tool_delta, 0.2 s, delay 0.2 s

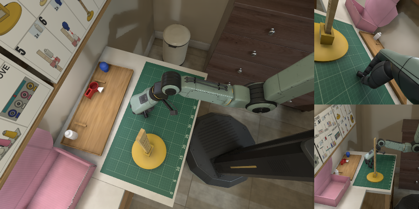R -74 790 261, -2 100 8, -97 1 -26, 0, tips 20 40 149, 22 62 150, 8 54 76, -13 52 67. Base. Camera 810, -1 94 35, 100 1 0

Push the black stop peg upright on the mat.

R510499499498470497521t500488499i497522500m500500508r500499506 B500500500
